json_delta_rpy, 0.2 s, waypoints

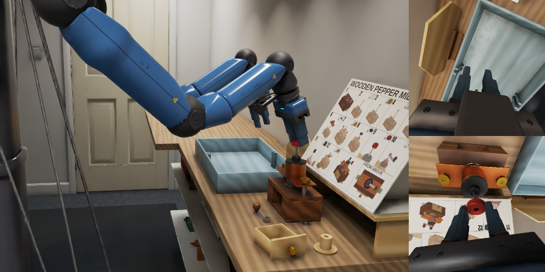R 665 69 216, 36 11 -93, -27 96 0, 33. L 648 364 202, 29 -7 -96, -93 -24 -26, 25. Base. Camera 192 -1075 505, 17 96 -23, 99 -17 2

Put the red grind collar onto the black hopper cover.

{"right": {"position": {"x": 0.3, "y": 0.1, "z": -5.4}, "grip": 0.24}, "left": {"position": {"x": -0.2, "y": 0.0, "z": 0.1}}, "base": {"forward": 0.0, "left": -0.1, "turn_left": 0.0}}
